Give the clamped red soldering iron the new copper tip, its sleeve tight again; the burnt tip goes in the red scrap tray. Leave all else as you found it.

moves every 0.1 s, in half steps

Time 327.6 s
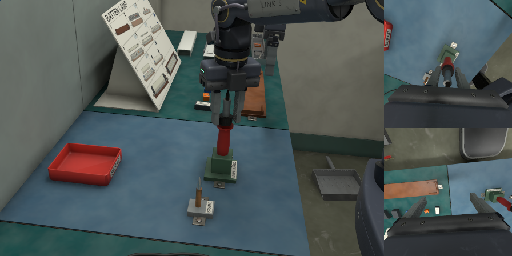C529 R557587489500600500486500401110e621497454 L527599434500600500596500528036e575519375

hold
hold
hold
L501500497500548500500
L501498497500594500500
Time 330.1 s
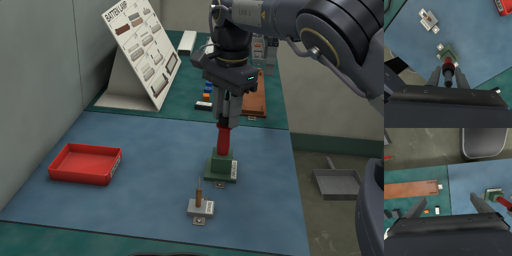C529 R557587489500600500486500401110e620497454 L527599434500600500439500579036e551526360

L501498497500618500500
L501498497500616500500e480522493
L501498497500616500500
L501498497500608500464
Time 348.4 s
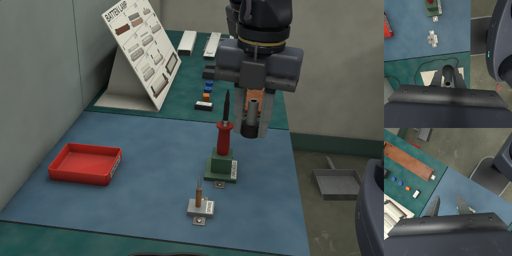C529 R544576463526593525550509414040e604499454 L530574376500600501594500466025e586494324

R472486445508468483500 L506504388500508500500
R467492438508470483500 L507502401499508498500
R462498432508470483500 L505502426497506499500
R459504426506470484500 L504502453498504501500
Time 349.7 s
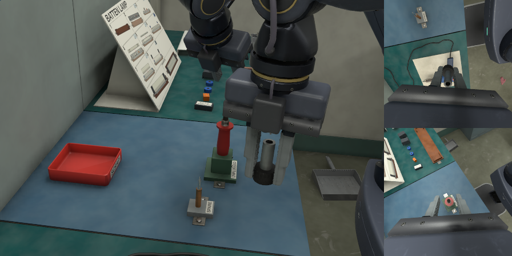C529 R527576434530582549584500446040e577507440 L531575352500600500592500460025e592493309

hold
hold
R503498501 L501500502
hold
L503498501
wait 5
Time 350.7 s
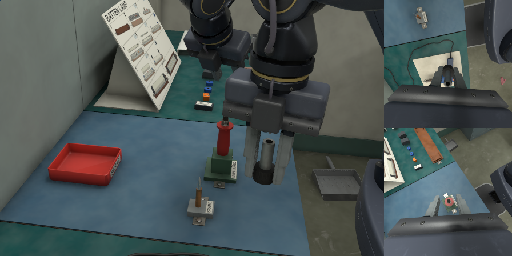C529 R527576434530582549584500446040e577507440 L531575353500600500592500460025e592493309

R502518499
R502538499
R502556499
R502562499
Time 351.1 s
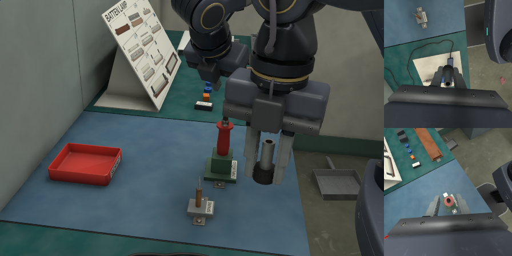C529 R527583434531582549584500446040e575508440 L531575353500600500592500460025e592493309

R502548499
R502530499
R503514501
R503504501498500501500
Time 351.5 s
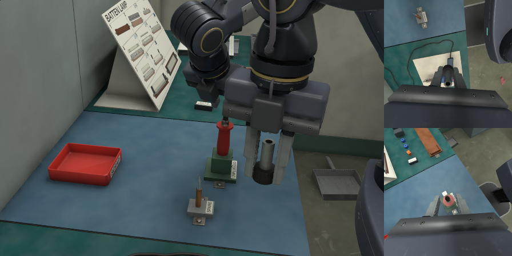C529 R527590434531582549584500446040e572510440 L531575353500600500592500460025e592493309

hold
R502498499500500500460
hold
R502498499
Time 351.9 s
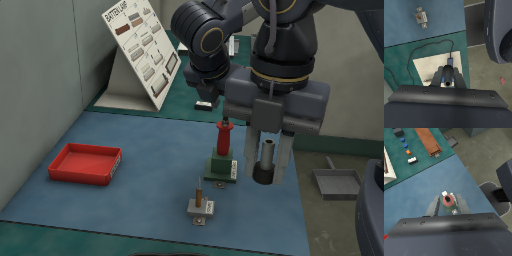C529 R527591434531582548584500446040e572510440 L531575353500600500592500460025e592493309

hold
hold
hold
hold
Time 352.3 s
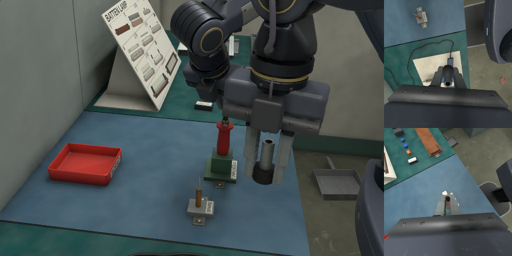C529 R527590434530582549584500446010e572510440 L531575353500600500592500460025e592493309

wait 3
R504490498
R502478499
R502460499
R500448500498500501500
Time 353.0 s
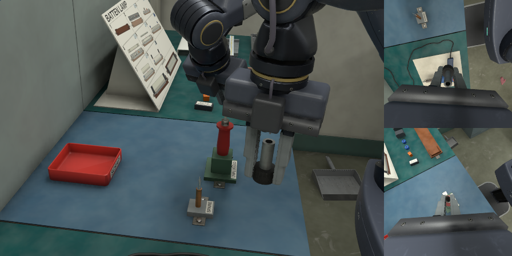C529 R527586434531582548584500446010e574509440 L531575353500600500592500460025e592493309

R493450499494502502500
R480460498490504507500
R460482498484506513500
R445502498477508518500
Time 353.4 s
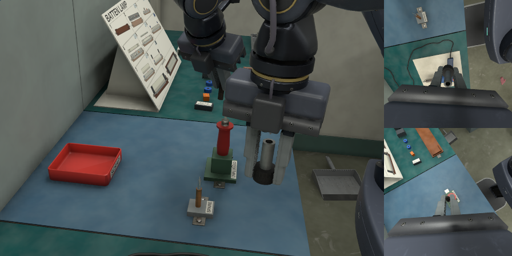C529 R522579434527587541583500444010e576508441 L531575353500600500592500460025e592493309

R436514497473508523500
R431516497471508523500
R429518496471508523500
R430518495471510523500
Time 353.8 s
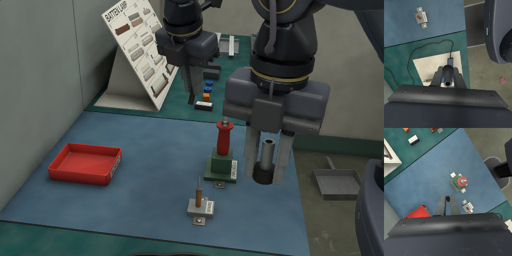C529 R508582433515597521579501439010e573512445 L531575353500600500592500460025e592493309

R430516495469510524500e485524531
R430516495471510523500e483528531
R429520496472510525500
R430526495472508525500
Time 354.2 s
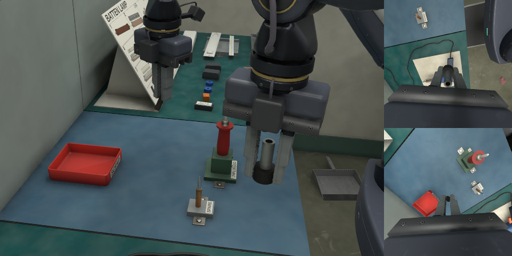C529 R492586432498600499574501433010e569517451 L531575353500600500592500460025e592493309

R431536497472508525500
R429548498473510527500
R427558497475510528500
R429560496475510528500
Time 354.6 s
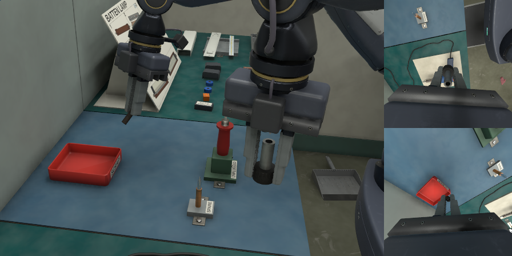C529 R477596432479596481569501428010e565525457 L531575353500600500592500460025e592493309

R429562496475510528500
R429562498475510528500
R432556499477508527500
R436554499477508527500
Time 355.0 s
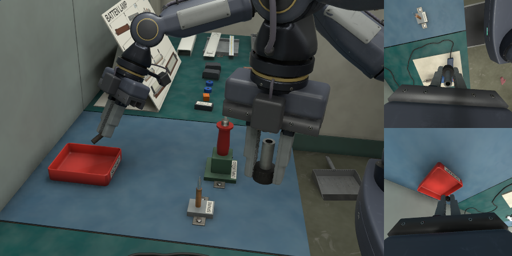C529 R461609432459585467564500423010e560537463 L531575353500600500592500460025e592493309

R454540498483506521500
R472526497488504514500
R485512496
hold
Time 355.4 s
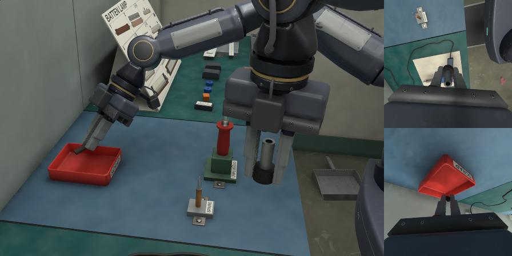C529 R454615432449577461561500421010e557546466 L531575353500600500592500460025e592493309

hold
hold
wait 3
R503496497
hold
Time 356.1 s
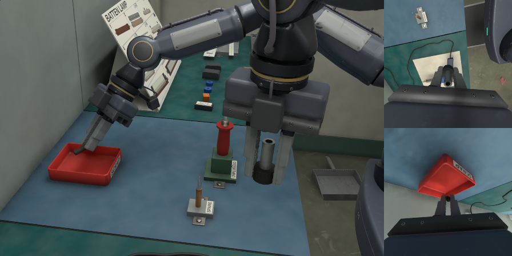C529 R454615432449577461561500421010e557546466 L531575353500600500592500460025e592493309

hold
hold
R502512499
R502528499
R503544501
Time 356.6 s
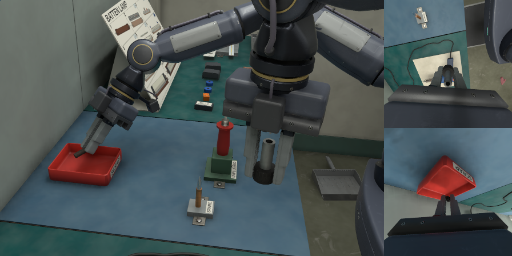C529 R454618432449577461561500421010e557548466 L531575353500600500592500460025e592493309

R503548501
R502536499
R502522499500502500520
hold
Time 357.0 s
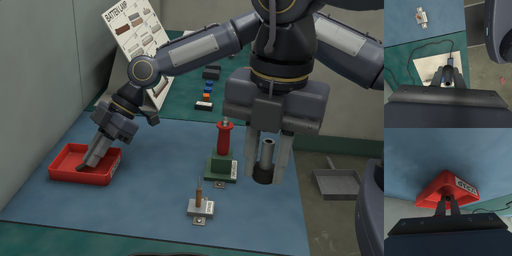C529 R453626432449577461561500421010e555552467 L531575353500600500592500460025e592493309

hold
R502498499
hold
hold
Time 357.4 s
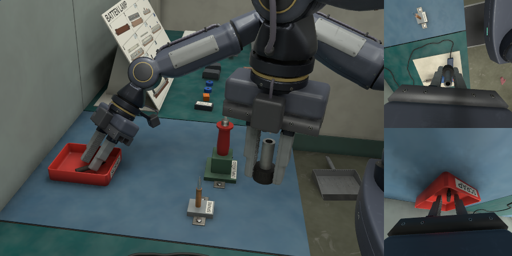C529 R454627432449577461561500420030e555552467 L531575353500600500592500460025e592493309

hold
hold
R502486499
R502472499
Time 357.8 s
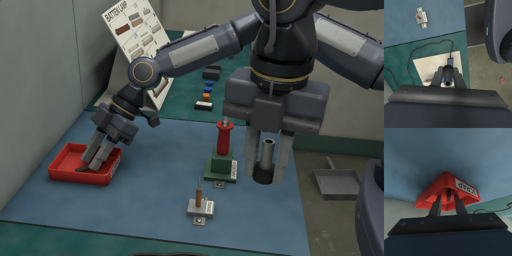C529 R454626432449577461561500420030e556552467 L531575353500600500592500460025e592493309

R502450499
R501434497
R507424495
R516430491503500497505
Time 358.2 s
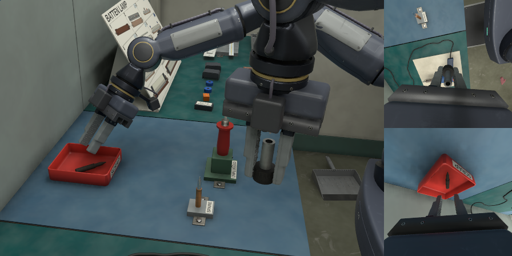C529 R454614431449577461561500420030e558545466 L531575353500600500592500460025e592493309

R538446482507500491500
R556466469512498486500
R577482460515500480500
R589494453518500477500
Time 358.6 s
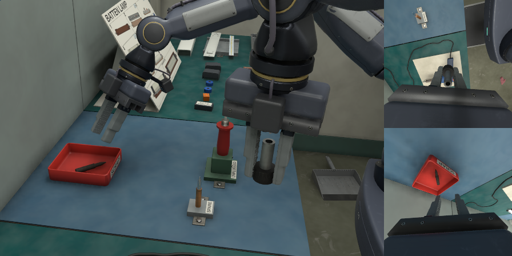C529 R465606426457584467561500421035e563531461 L531575353500600500592500460025e592493309

R594498451519500474500e521444463
R594498451519500474500
R595498452519500474500
R594498451519498474500
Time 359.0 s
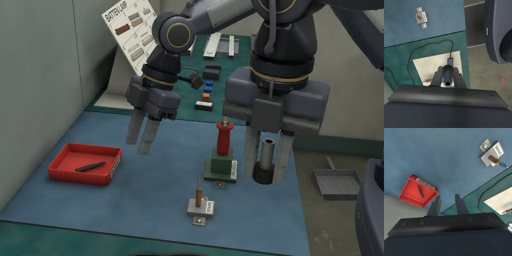C529 R485606415473594480561500420035e568519453 L531575353500600500592500460025e592493309

R594498451519500474500
R593498453520500476500
R591496454518500477500
R582496458516500478500
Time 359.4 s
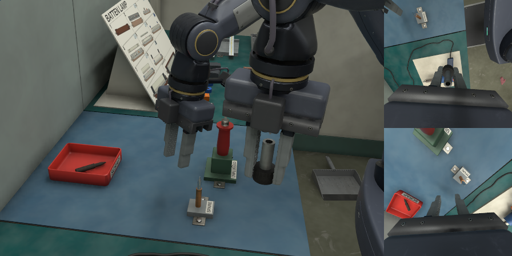C529 R504605405491599493561501420035e571512443 L531575353500600500592500460025e592493309

R561496469512500482500
R541498480508498488500
R520498491
R507500497
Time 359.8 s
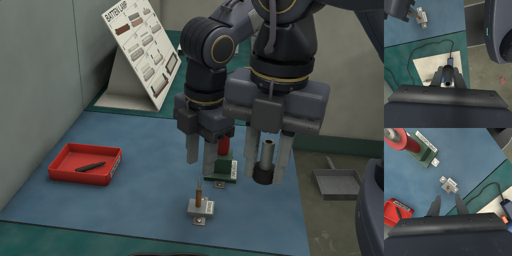C529 R513605400499600500561500421035e572510439 L531575353500600500592500460025e592493309

hold
R502500499
R502498499
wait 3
R502510499
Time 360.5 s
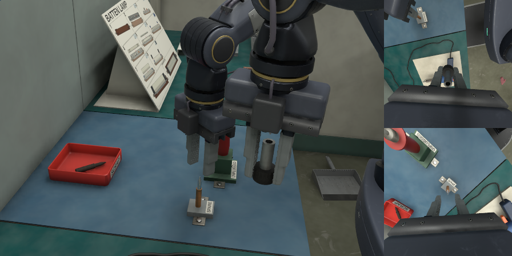C529 R513605400500600500561500421035e571510439 L531575353500600500592500460025e592493309

R502524499
R502544499
R502554499
R502554499
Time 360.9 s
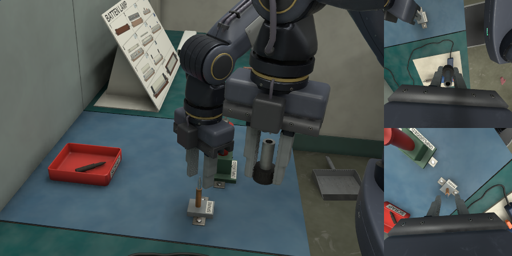C529 R513613400500600500561500421035e568513438 L531575353500600500592500460025e592493309

R503544501
R503530501
R502518499
R502506499
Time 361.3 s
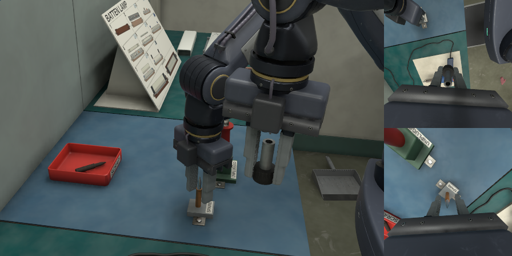C529 R513621400500600500561500421035e565516437 L531575353500600500592500460025e592493309

hold
hold
R500498500500500500465
hold
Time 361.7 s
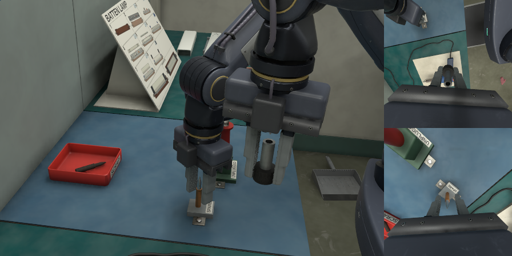C529 R513621400500600500561500421035e565516437 L531575353500600500592500460025e592493309

hold
hold
hold
hold
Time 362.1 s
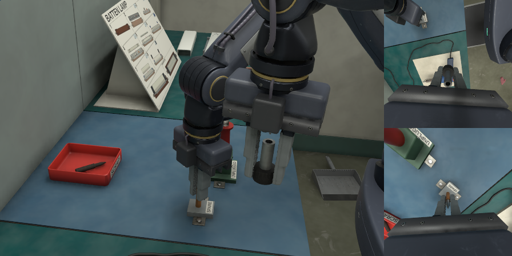C529 R513621400500600500561500421010e565516437 L531575353500600500592500460025e592493309

hold
hold
R504490498
R504476498
R504458500
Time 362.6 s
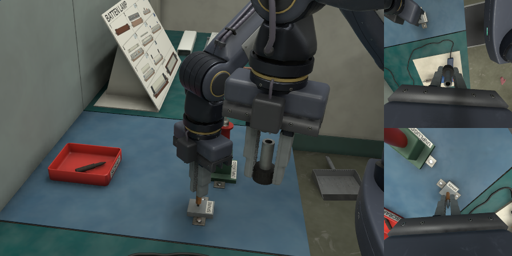C529 R513618400500600500561500421010e566515437 L531575353500600500592500460025e592493309

R505444502
R507430512
R511420526
R517414539
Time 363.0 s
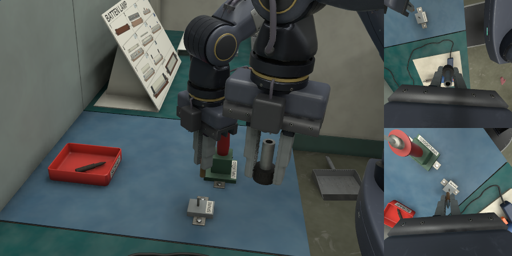C529 R515603404500600500561500421010e573509440 L531575353500600500592500460025e592493309

R521410548
R521408554
R525408557
R525416559
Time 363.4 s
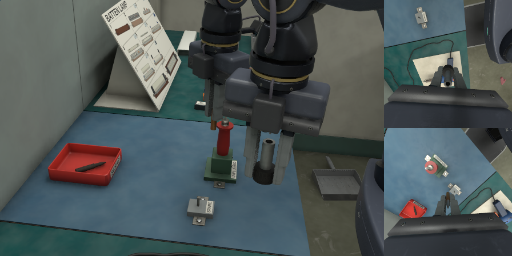C529 R520583415499600499561500421010e587503446 L531575353500600500592500460025e592493309

R526426561
R529448568
R532466573
R527486562
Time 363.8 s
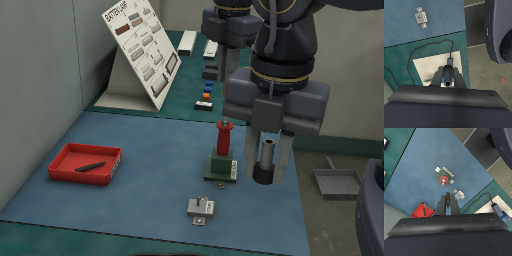C529 R525574430500600499561500421010e598499451 L531575353500600500592500460025e592493309

R519496544
R509500520
R504498505
R502498499
hold
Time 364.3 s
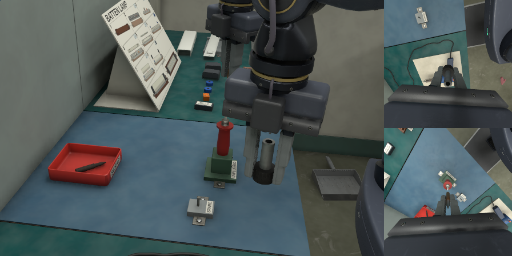C529 R527574434500600500561500421010e602499452 L531575353500600500592500460025e592493309

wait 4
R502508499
R502518499
R500528500
R500532500
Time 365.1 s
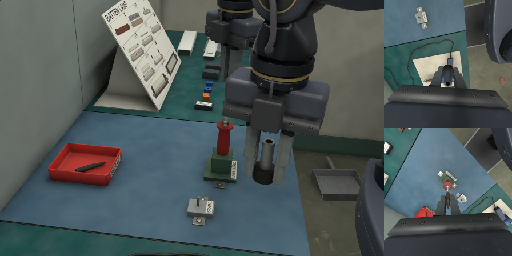C529 R527577434500600500561500421010e601499452 L531575353500600500592500460025e592493309

R502528499
R502524499
R502516499
R502510499
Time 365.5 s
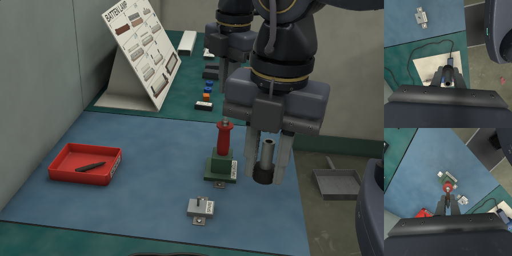C529 R526583434500600500561500421010e599500452 L531575353500600500592500460025e592493309

hold
hold
hold
R502508499
R502518499
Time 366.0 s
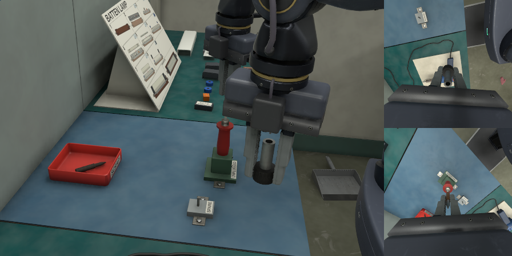C529 R527584434500600500561500421010e599500452 L531575353500600500592500460025e592493309

R502528499
R502532499
R502526499
R502514499500500500525
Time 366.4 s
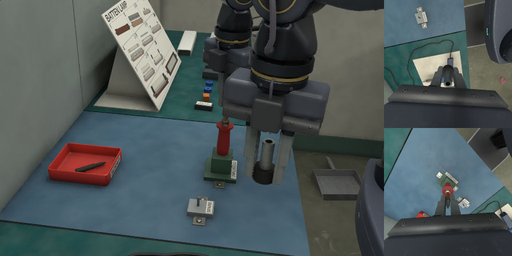C529 R527590434500600500561500421010e596501453 L531575353500600500592500460025e592493309

hold
hold
hold
hold
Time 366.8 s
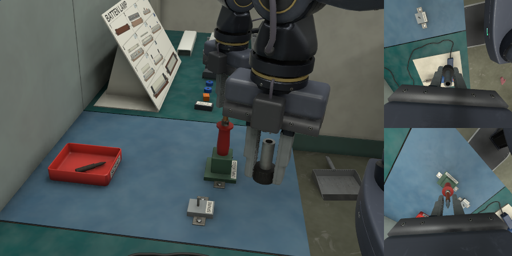C529 R527591434500600500561500421028e596501453 L531575353500600500592500460025e592493309

hold
hold
hold
hold
R502484499 L501500513
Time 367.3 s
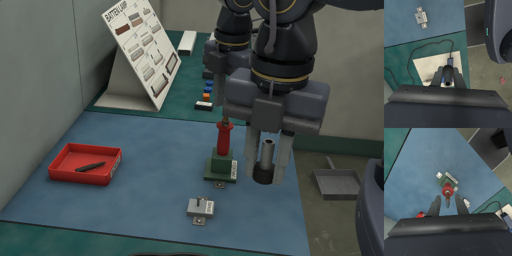C529 R527591434500600500561500421035e596501453 L531575353500600500592500460025e592493309

R502468499 L500500530500498500500
R506448504 L499500557500496500500
R516438511 L497500580500494500500
R532444523 L497502593500492500500
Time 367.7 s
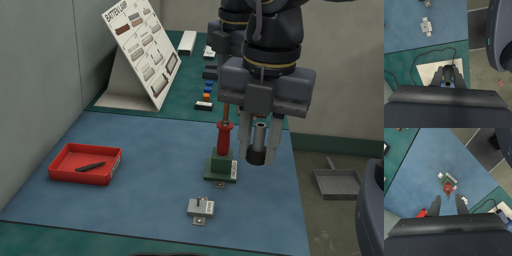C529 R528580435500600500561500421035e601499452 L530575366500600500593499463025e588493317

R552460539 L498502601501492502500
R569480553 L496502602501492502500
R578490560 L497502604503490501500
R582494563 L497502604502490499500
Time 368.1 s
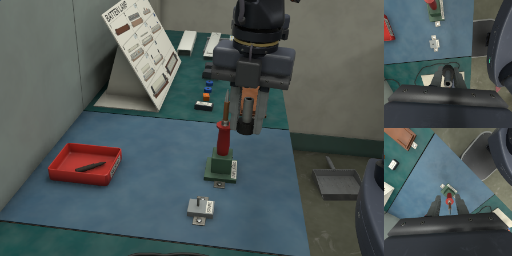C529 R543576447500600500561500421035e616496453 L529576389500600500595500469025e582495332

R582496565 L497502604500492500500
R582496563 L495502600501492502500
R582496563 L496502602503492501500
R577496558 L495502600503492501500
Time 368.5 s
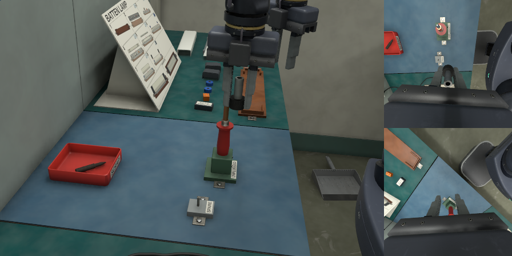C529 R560575461499600499561500421035e633495449 L528577411500600500597500475025e578501349

R568496551 L496502597500492500500
R551496537 L497502593500492500500
R534496524 L496502587502492499500
R517498510 L497500564503494501500
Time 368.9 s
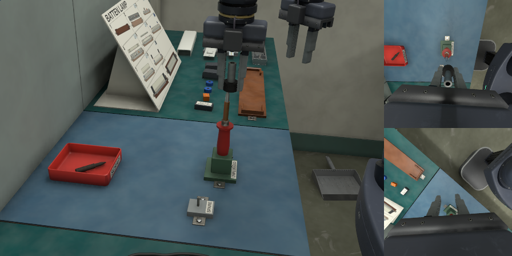C529 R570575468500600499561500421035e641495445 L527578430501600500598499481025e574512366

L499498538
R501498497 L501498517
L500498504500500500500
hold
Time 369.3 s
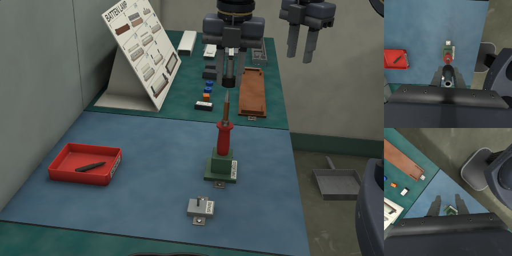C529 R570575468500600500561500421035e642495445 L527578434500600500598500482025e573515370

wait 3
L502498495
hold
hold
L501498497
hold
hold
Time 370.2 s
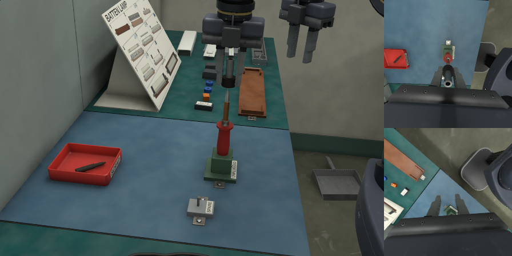C529 R570575468500600500561500421035e642495445 L527578434500600500598500482025e573515370

hold
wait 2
L503508497
L503520497
L501524497
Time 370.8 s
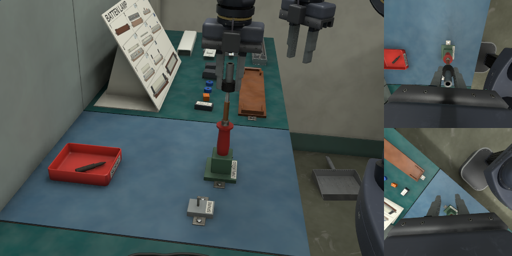C529 R570575468500600500561500421035e642495445 L527580434500600500598500481025e573515370

L501524497
L501522497506498499500
L502518499514498498500
L503514497518500497500
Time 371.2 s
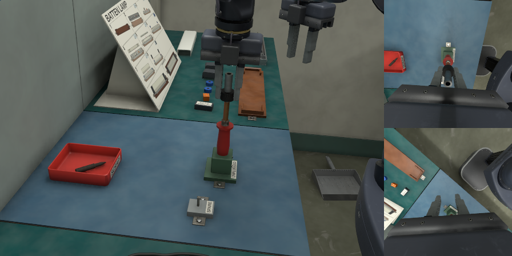C529 R570575468500600500561500421035e642495445 L527585434501600506598500482025e572514368

L503514497518500497500
L503512497514500498500
L501510497511500500500
L501508497
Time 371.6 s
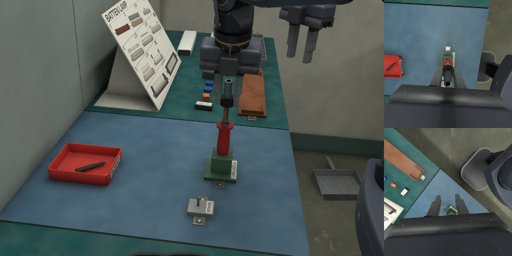C529 R570575468500600500561500421035e642495445 L527588434502599516598500482025e571511363

L500508496
L500508496497500499500
L501508497496500500500
L501506497488500503500
